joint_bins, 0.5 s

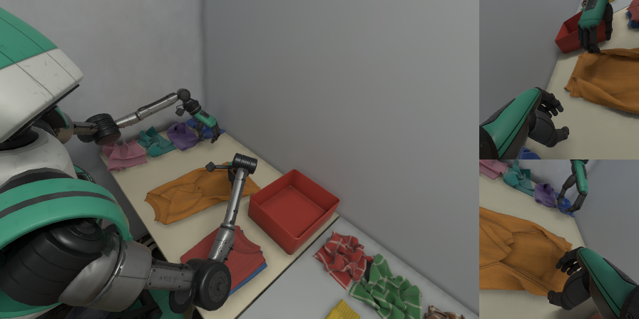R joints 43 21 -34 93 49 -76 -19, 545 -47 68, 1 0 -100, 57 82 1, 47, tips 15 16 124, 21 77 125, 4 78 125, -13 78 122, -28 80 109. L joints 52 31 -25 76 63 -79 -35, 615 215 103, 0 0 -100, -64 77 0, 31, tips 15 -24 124, 21 -70 125, 4 -70 125, -13 -70 122, -28 -72 109. Torso joints 240. Base. Camera 110 -499 707, 55 54 -63, 74 -67 8

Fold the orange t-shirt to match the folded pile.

124 129 126 127 131 131 120 123 128 128 128 128 128 128 128 128 128 128 128 128 128 128 128 129 128 128 126 128 128 127 82 128 128 128 128 128 128 128 128 128 128 128 128 128 128 128 128 128 128 128
